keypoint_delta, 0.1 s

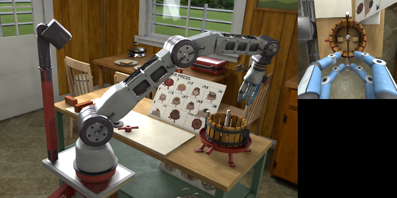R 454 462 1247, -15 98 11, 64 1 77, 30, tips 18 -23 147, 18 23 147, -18 13 148, -18 -13 148. Base. Camera 759, 2 36 93, 100 -4 0

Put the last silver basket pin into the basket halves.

R513528493498500496504499503t500500500i500500500m500487495r500513495 B500500500
